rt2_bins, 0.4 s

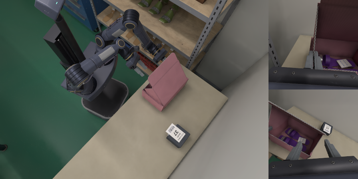R 460 43 328, 81 -12 -58, 15 -90 40, 64. L 578 258 155, 93 -27 -24, -27 -96 1, 2. Base. Camera 665 -431 1329, -19 31 -93, 90 44 -3

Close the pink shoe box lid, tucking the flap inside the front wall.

0 156 136 181 94 157 160 106 128 128 128 128 128 128 255 128 128 128
